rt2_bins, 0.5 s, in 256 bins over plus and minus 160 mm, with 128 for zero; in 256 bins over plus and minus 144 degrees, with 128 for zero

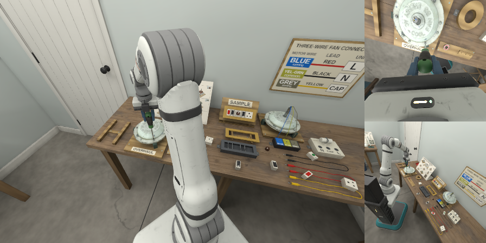R 536 -71 224, 1 0 -100, -45 -89 0, 31. Base. Head -35 43. Camera -8 103 706, 60 -42 -68, -57 -82 0

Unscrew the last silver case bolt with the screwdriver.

0 130 128 128 128 128 71 205 128 128 128 128 128
